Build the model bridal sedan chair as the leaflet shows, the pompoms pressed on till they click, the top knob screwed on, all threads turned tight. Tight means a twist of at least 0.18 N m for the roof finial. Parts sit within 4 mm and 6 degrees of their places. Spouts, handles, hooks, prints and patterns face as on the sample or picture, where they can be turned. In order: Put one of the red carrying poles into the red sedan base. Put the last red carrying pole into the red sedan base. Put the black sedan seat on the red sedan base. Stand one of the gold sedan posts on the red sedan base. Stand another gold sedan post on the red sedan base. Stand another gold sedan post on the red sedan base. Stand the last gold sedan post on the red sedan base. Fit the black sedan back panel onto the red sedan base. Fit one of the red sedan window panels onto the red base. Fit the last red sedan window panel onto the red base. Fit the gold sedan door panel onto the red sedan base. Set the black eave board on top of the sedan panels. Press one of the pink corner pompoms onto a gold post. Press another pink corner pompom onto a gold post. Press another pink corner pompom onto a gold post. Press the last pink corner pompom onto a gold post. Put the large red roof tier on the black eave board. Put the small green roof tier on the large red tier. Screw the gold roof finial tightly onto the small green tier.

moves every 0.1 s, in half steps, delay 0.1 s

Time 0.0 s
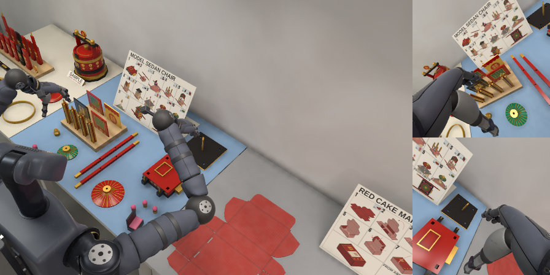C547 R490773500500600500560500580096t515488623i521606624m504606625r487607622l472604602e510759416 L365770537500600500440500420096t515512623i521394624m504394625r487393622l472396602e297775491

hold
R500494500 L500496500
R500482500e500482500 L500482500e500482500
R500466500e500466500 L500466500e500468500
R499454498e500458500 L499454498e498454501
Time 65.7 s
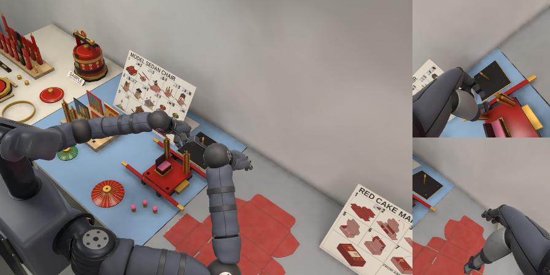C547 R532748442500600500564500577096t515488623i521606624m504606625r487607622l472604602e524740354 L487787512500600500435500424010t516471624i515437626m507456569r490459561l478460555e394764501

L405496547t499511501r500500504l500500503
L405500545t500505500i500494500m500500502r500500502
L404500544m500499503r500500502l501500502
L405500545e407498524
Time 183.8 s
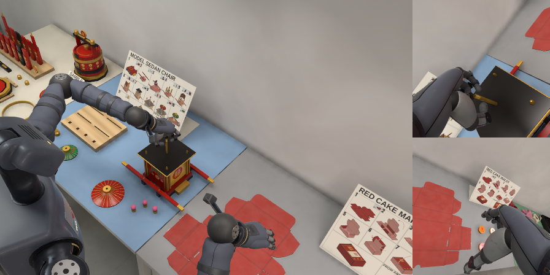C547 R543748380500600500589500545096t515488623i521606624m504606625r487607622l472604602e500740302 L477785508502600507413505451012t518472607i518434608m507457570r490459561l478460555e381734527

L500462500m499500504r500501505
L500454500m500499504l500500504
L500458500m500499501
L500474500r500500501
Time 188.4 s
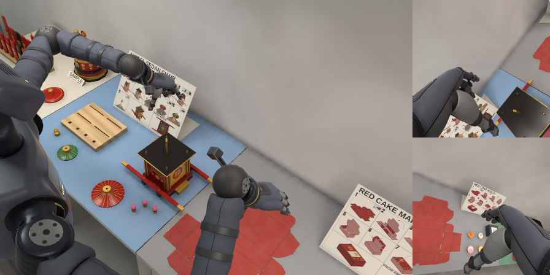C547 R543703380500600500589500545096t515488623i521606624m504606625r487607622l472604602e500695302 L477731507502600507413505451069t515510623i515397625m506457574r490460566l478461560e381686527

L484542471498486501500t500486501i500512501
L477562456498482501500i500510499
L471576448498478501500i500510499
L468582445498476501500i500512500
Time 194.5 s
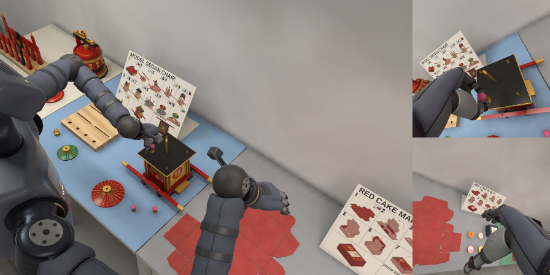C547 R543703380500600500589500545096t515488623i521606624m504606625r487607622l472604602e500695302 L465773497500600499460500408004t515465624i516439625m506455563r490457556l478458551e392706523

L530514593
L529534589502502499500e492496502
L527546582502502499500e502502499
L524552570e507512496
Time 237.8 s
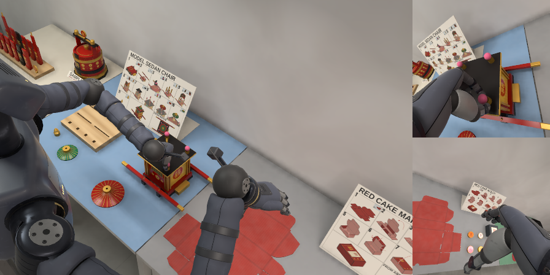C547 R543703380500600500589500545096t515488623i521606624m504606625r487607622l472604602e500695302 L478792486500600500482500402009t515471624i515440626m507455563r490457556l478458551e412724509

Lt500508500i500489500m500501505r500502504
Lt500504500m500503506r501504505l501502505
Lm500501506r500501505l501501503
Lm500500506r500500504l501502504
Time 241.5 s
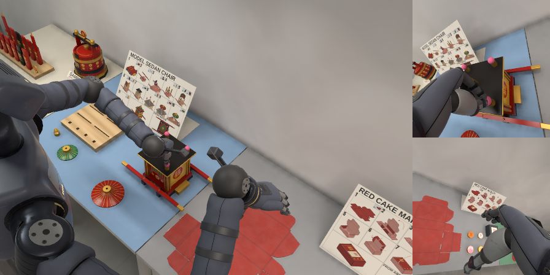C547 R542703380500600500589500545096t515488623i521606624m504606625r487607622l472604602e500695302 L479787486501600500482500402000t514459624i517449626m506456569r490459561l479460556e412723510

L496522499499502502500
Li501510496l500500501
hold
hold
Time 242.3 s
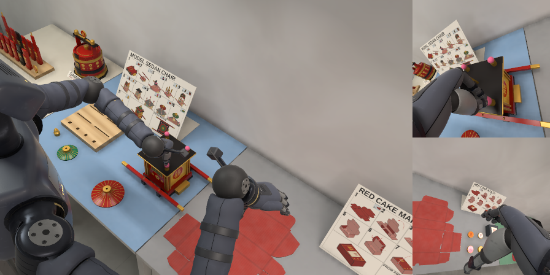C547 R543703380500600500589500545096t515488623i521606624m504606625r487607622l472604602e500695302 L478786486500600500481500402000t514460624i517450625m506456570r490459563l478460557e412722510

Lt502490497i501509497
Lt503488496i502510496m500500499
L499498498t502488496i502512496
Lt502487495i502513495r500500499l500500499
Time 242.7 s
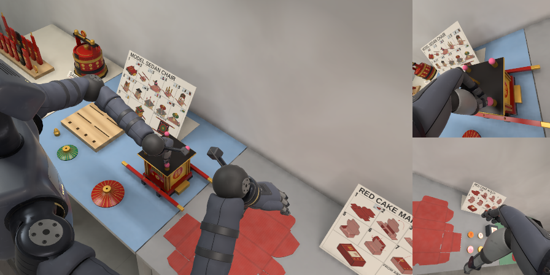C547 R542703380500600500589500545096t515488623i521606624m504606625r487607622l472604602e500695302 L478785486500600500481500402000t514459624i517449625m506456570r490459563l478460557e412721511

L498498501
L488488501t502497499i501503499m500500501r500500501l501500500
L471480500500498500500t502516501i499483501m500500503r500500502l500500502
L449494498t501529500i498470500m500500504l501501503
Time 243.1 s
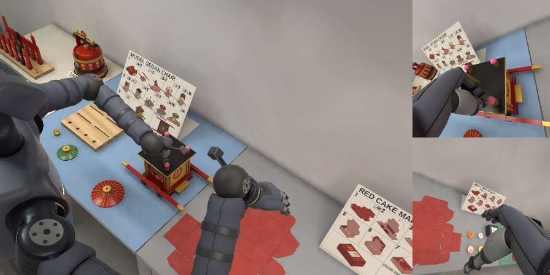C547 R543703380500600500589500545096t515488623i521606624m504606625r487607622l472604602e500695302 L476783486500600500481500402000t514462624i517446626m506456571r490459563l479460557e410721512

L431516497500498500500t500527500i498471500r500500502
L418532496502496499500r500500502l500500502
L416540497i500495499e449510512
L418544496500498500500e449508512
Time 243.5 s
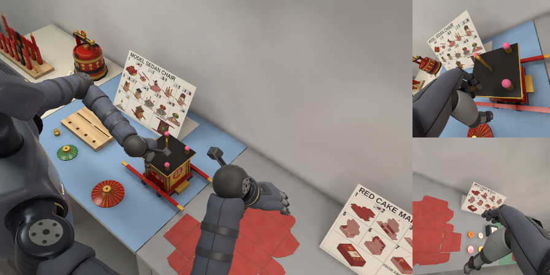C547 R543703380500600500589500545096t515488623i521606624m504606625r487607622l472604602e500695302 L459788485500600501483501401036t514488624i515418626m506456574r490459565l479461560e399723515

L420544496e448510508
L418546496500496500500t501500500r500501501e447510504
L418546496e449508504
L420548496500498500500
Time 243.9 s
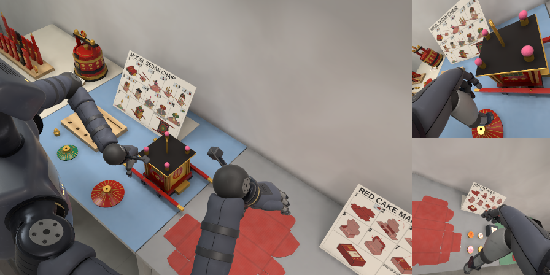C547 R543703380500600500589500545096t515488623i521606624m504606625r487607622l472604602e500695302 L441798484501600500485501401037t515489624i515418625m506456574r490460566l478461560e388725516

L422550497501498502500
L427552498500496500500
L429556497500496500500
L439562496e475514492
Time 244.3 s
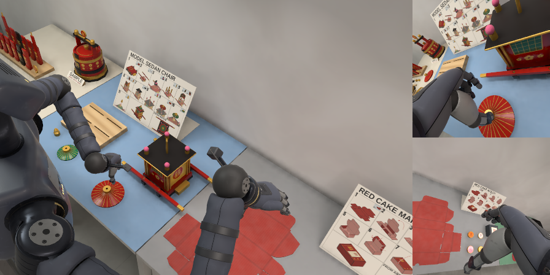C547 R543703380500600500589500545096t515488623i521606624m504606625r487607622l472604602e500695302 L424810483500600501488501401037t515489624i515418625m506456574r490460567l478461560e378728515

L449562498500498500500e485516490
L468556498e492518488
L483544499e499518490
L494524500
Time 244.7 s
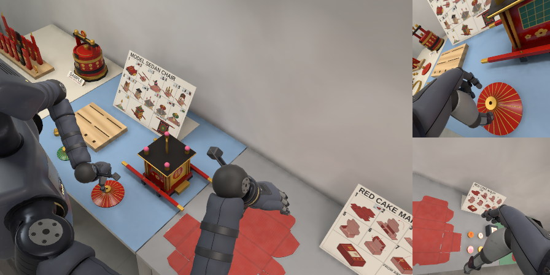C547 R543703380500600500589500545096t515488623i521606624m504606625r487607622l472604602e500695302 L416822483500600501488501401037t515489624i515418625m506456574r490460567l478461560e376732513

L500508500
hold
hold
L498508501t500496500i500504500
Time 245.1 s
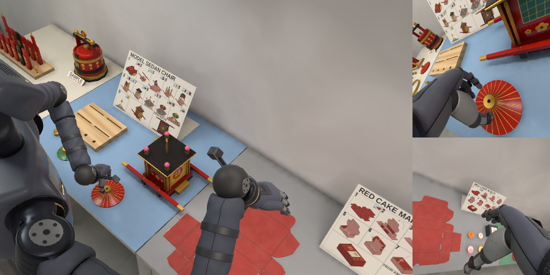C547 R543703380500600500589500545096t515488623i521606624m504606625r487607622l472604602e500695302 L416823483500600501488501401037t515489624i515418625m506456574r490460567l478461560e376732513

L498520501t500495500i500505500
L498526501499500502500t500495500i500505500
L498528501t500496500i500505500
L500522500t500496500i500505500
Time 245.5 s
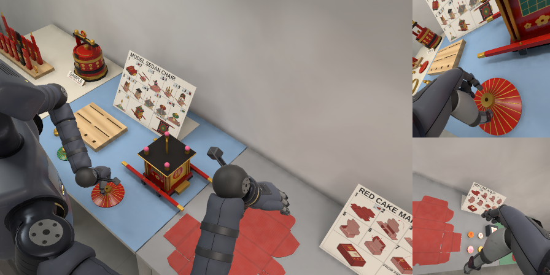C547 R543703380500600500589500545096t515488623i521606624m504606625r487607622l472604602e500695302 L416829483499600500489500401029t515483624i515424625m506456574r490460567l478461560e377735511

L500514500t500496500i500505500
L500508500t500496500i500504500
Lt500496500i500504500
Lt500496500i500504500
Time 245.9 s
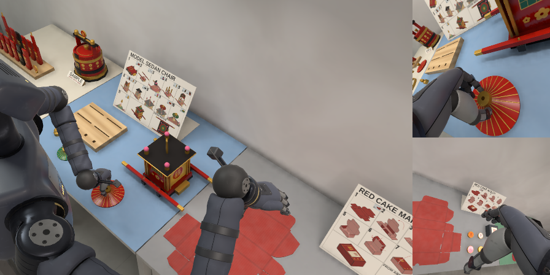C547 R543703380500600500589500545096t515488623i521606624m504606625r487607622l472604602e500695302 L416831483499600500488500401021t515479624i515430625m506456574r490460567l478461560e377736510

Lt500496500i500504500
Lt500496500i500504500
Lt500495500i500499500
Lt500499500i500501500
Lt500494498i501507498m500500499r500500498l500500499
Lt500490497i501514497m500500497r500500497l501500497
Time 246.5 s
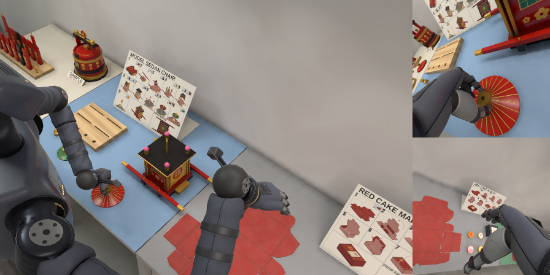C547 R543703380500600500589500545096t515488623i521606624m504606625r487607622l472604602e500695302 L416831483499600500488500401016t515474625i515431626m506456574r490460566l478461560e377736510

Lt501487496i502515496r500500497
Lt501487497m500500497r500500497l501499497
Lt501486496m500500497r500500497
Lm500500497r500500497l500500498
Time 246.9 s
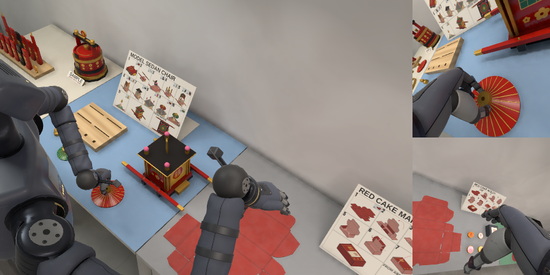C547 R543703380500600500589500545096t515488623i521606624m504606625r487607622l472604602e500695302 L416831483499600500488500401014t515474624i516434625m507456570r490460562l479460556e377736510

Lm500500497r500500497l500500498
hold
L500494500t501486497m500500497r500499497l500499498
L504474499
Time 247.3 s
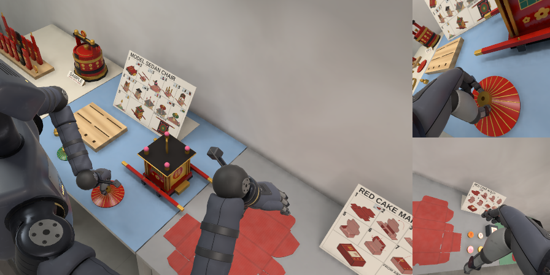C547 R543703380500600500589500545096t515488623i521606624m504606625r487607622l472604602e500695302 L416831483499600500488500401014t515474624i516434625m507456567r491460559l479460554e377735510

L513450496m500500497l500499498e502478514
L532430489r499499499e514478515
L551420482e526484511
L562418478500502500500m500499499r499499499l500499499e535490507
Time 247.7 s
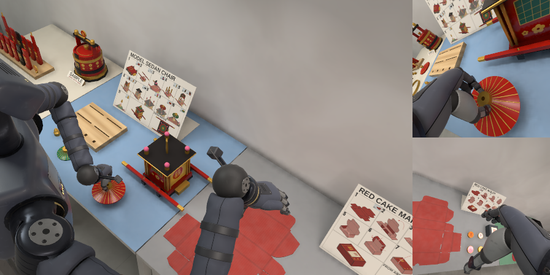C547 R542703380500600500589500545096t515488623i521606624m504606625r487607622l472604602e500695302 L421819481499600500489500401014t515474624i516434625m507456564r490459557l478459552e380731513

L570422476e546494500
L572424476500502500500e553496496
L573424478r500498499e557496494
L570422482500502500500e555490495
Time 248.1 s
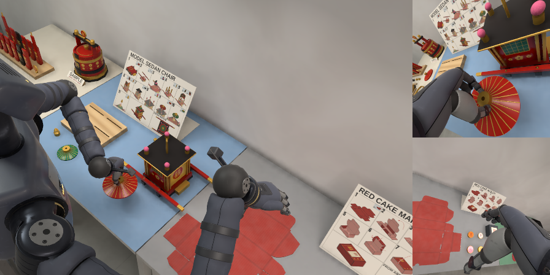C547 R543703380500600500589500545096t515488623i521606624m504606625r487607622l472604602e500695302 L436801476499600500487500401014t515474624i516434625m507455563r490458556l478458551e391730513

L568420491e553484497
L566418500500502500500e550476501
L565418511e543470505
L561416524502502499500e536458511
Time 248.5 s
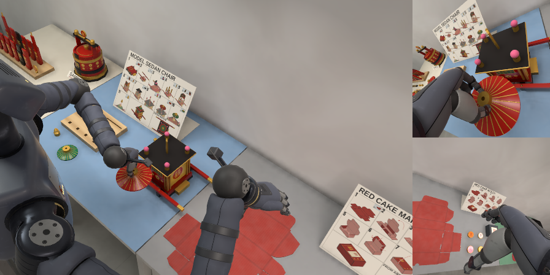C547 R543703380500600500589500545096t515488623i521606624m504606625r487607622l472604602e500695302 L451783475499600500486500401014t515474624i516434625m507455563r490457556l478458551e401725513

L555418534e530444519
L549418542500502500500e526422526
L546420552e519402530
L542422561500502500500e506400527
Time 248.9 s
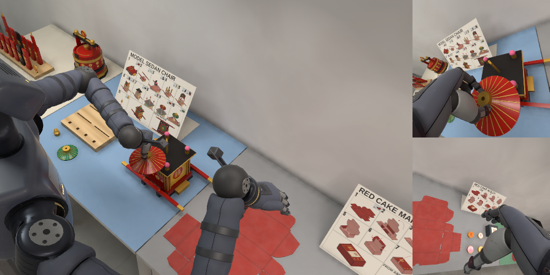C547 R543703380500600500589500545096t515488623i521606624m504606625r487607622l472604602e500695302 L463765483499600500484500401014t515474624i516434625m507455563r490457556l478458551e407709518

L540428568e488422524
L540444576500502500500e482452516
L541468578e480472512
L534520563502502499500e487498506
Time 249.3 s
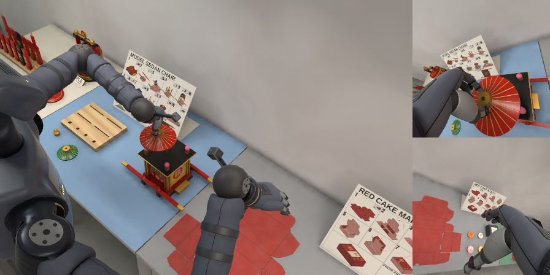C547 R543703380500600500589500545096t515488623i521606624m504606625r487607622l472604602e500695302 L472752499499600500483500401014t515474624i516434625m507455563r490457556l478458551e404696522

L522566542502502499500e499524496
L512574520e501528496
L504558505
L499532498
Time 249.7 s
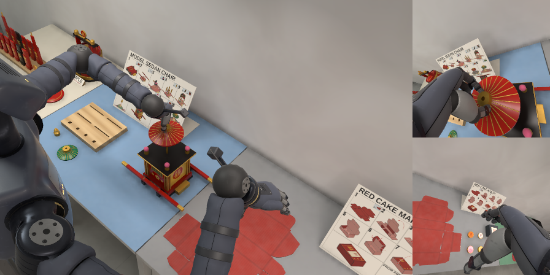C547 R543703380500600500589500545096t515488623i521606624m504606625r487607622l472604602e500695302 L477763507499600501482500402014t515474624i516434625m507455563r490457556l478458551e404701521

hold
hold
hold
L500500500
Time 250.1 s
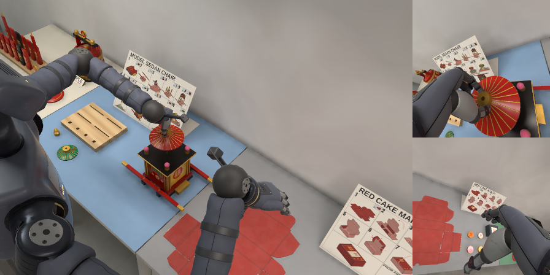C547 R543703380500600500589500545096t515488623i521606624m504606625r487607622l472604602e500695302 L477766506499600501482501402014t515474624i516434625m507455563r490457556l478458551e404702521

L498504501
L498508499
L498510499
L499510498
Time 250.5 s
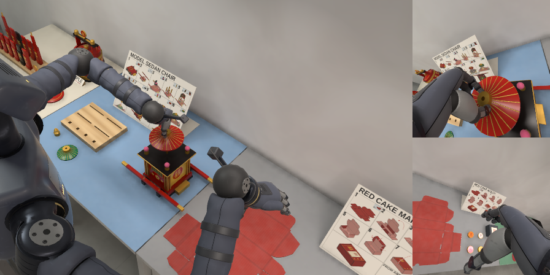C547 R543703380500600500589500545096t515488623i521606624m504606625r487607622l472604602e500695302 L477767506499600501482501402014t515474624i516434625m507455563r490457556l478458551e404702521

L499510498
L499510498
L500510500
L500510500
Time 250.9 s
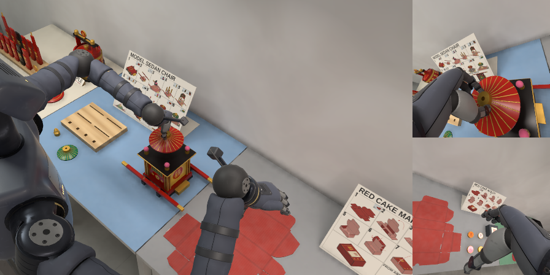C547 R543703380500600500589500545096t515488623i521606624m504606625r487607622l472604602e500695302 L476770506499600501482501402014t515474624i516434625m507455563r490457556l478458551e404704521

hold
hold
hold
L500520500
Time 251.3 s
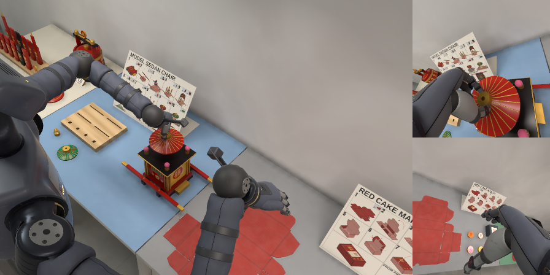C547 R543703380500600500589500545096t515488623i521606624m504606625r487607622l472604602e500695302 L476771506499600501482501402014t515474624i516434625m507455563r490457556l478458551e405704521

L500540500
L498556501
L500558500e504520493
L500552500
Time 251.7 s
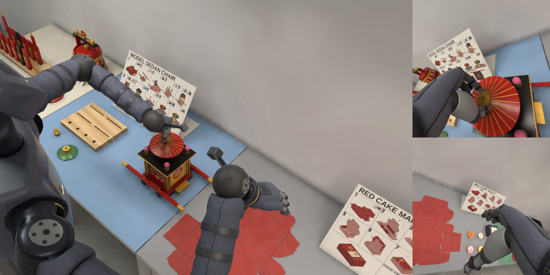C547 R543703380500600500589500545096t515488623i521606624m504606625r487607622l472604602e500695302 L476781506499600501482500402014t516474624i516434625m507455563r490457556l478458551e406709519

L500538500
L498526499
L498518499
L499510498
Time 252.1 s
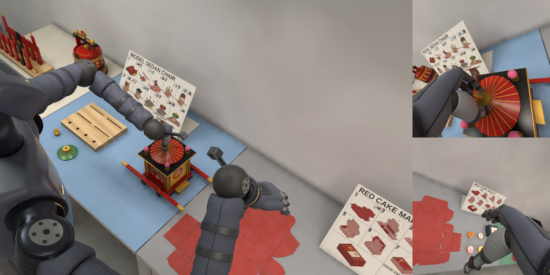C547 R543703380500600500589500545096t515488623i521606624m504606625r487607622l472604602e500695302 L476788506499600501482501402014t516473624i516434625m507455563r490457556l478458551e406712518

L502504499
hold
hold
hold
L500500500t501490498i501510498
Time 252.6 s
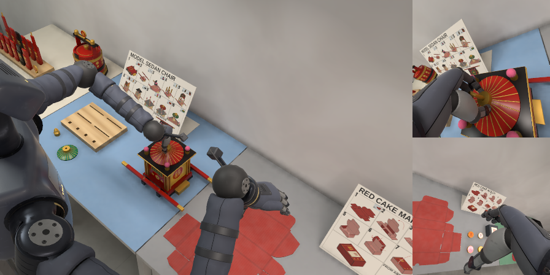C547 R543703380500600500589500545096t515488623i521606624m504606625r487607622l472604602e500695302 L476789506499600501482501402015t516474624i515433625m507455563r490457556l478458551e406712518

Lt500497499i500504499
L501498502t500501500i500499500
Lt500502500i500498500
Lt500503500i500497500
Lt500504500i500496500
Lt499508500i500492500m500502504r500502504l501502503
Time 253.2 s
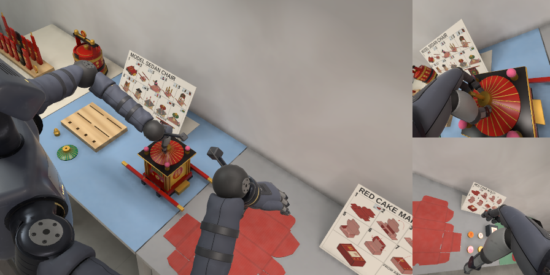C547 R543703380500600500589500545096t515488623i521606624m504606625r487607622l472604602e500695302 L476789506499600501482501402019t516477624i515430625m507455563r490457556l478458551e406712518

Lm500501505l500501503
Lm500501510r500502507l500501504
Lt500501500m499500509r500500504l500501502
L500482500t500505500i500494500m499498508r500500502l501502504
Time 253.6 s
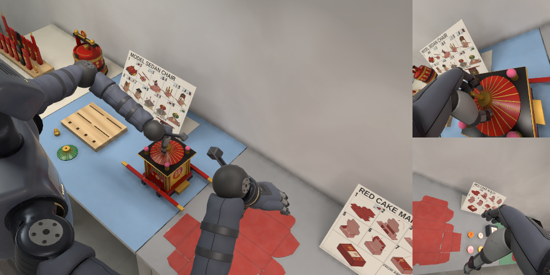C547 R543703380500600500589500545096t515488623i521606624m504606625r487607622l472604602e500695302 L477789506499600501482501402029t515484624i515423625m507457571r490459562l478459555e406712518

L498460501m499499507r500500502
L476450505502498499500i500496500m500500502r500500502l501501503
L446452513502494499500m500500498r500500502e453468526
L421474522500492500500t500501500m501501498r500500502l500500501
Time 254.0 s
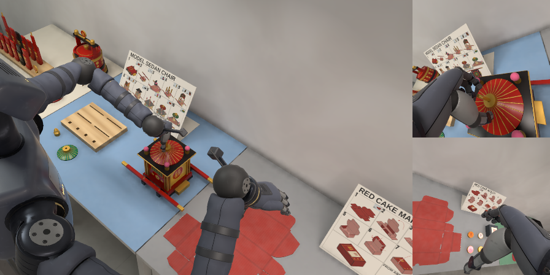C547 R543703380500600500589500545096t515488623i521606624m504606625r487607622l472604602e500695302 L473781507500600502483502401036t515488624i515418625m506456578r490459564l479461559e401707521

L406504526498492501500m500501498
L400526528498492501500
L401536526500494500500
L405538525500492500500m500500499
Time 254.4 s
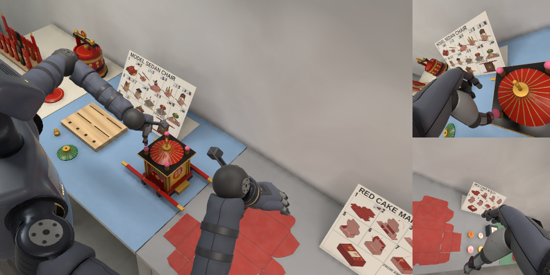C547 R542703380500600500589500545096t515488623i521606624m504606625r487607622l472604602e500695302 L453782513500600501489501401037t515489624i515418625m506457575r490459566l478461559e382705525

L407538524500492500500
L405540525500492500500e432482501
L403540525500492500500
L404538527500492500500
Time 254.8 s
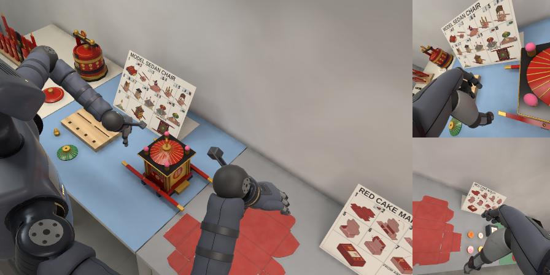C547 R543703380500600500589500545096t515488623i521606624m504606625r487607622l472604602e500695302 L432791518500600501495501400037t515489624i515418625m506457574r490459566l478461559e367702524

L404538527500492500500
L405538525500492500500
L405540525500494500500
L405540525500494500500
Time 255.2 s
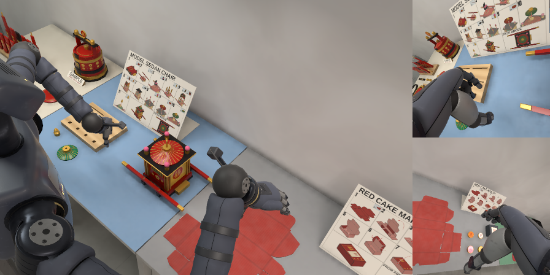C547 R543703380500600500589500545096t515488623i521606624m504606625r487607622l472604602e500695302 L410799523500600501501501400037t515489624i515418625m506457574r490459566l478461559e354698522

L406538526500492500500
L406538526500492500500
L405538525500492500500
L403538525500492500500
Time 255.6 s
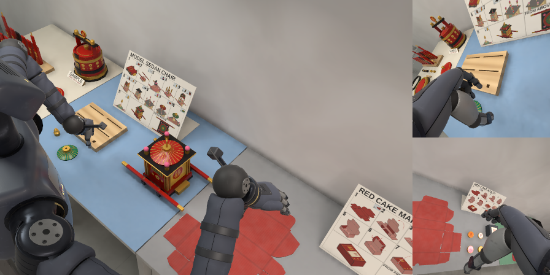C547 R543703380500600500589500545096t515488623i521606624m504606625r487607622l472604602e500695302 L389808529500600501506501400037t515489624i515418625m506457574r490459566l478461559e347695520

L406538526500492500500
L409542523500492500500
L415546522500492500500
L436548516
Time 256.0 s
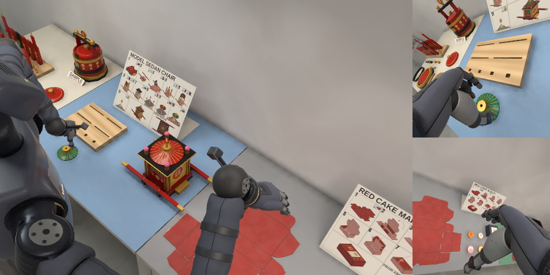C547 R543703380500600500589500545096t515488623i521606624m504606625r487607622l472604602e500695302 L369817534501600501512501401037t515489624i515418625m506457574r490459566l478461559e346696520

L461544511501496502500
L483528505
hold
L502500499500500500500
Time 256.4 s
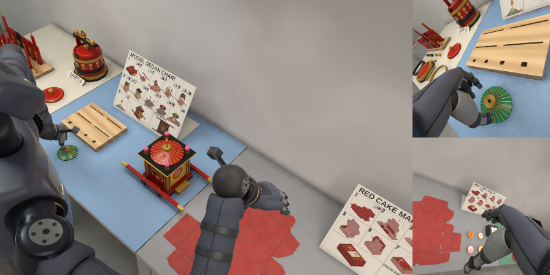C547 R543703380500600500589500545096t515488623i521606624m504606625r487607622l472604602e500695302 L361825537500600501515501401037t515489624i515418625m506457574r490459566l478461559e348701520

hold
L500500500t500497500i500502500
L500508500t500495500i500505500
L502518499
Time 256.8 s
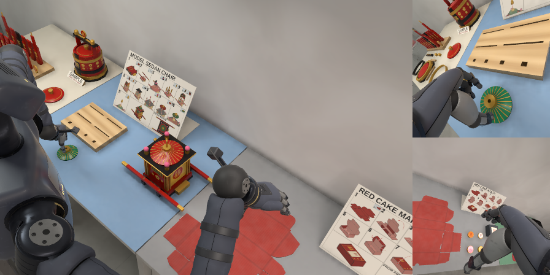C547 R543703380500600500589500545096t515488623i521606624m504606625r487607622l472604602e500695302 L361825536500600501515501401035t515487624i515419625m506457574r490459566l478461559e348701520

L502526499t500496500i500505500
L500528500498500501500t500496500i500505500
L499524498i500505500
L500516500t500496500i500505500
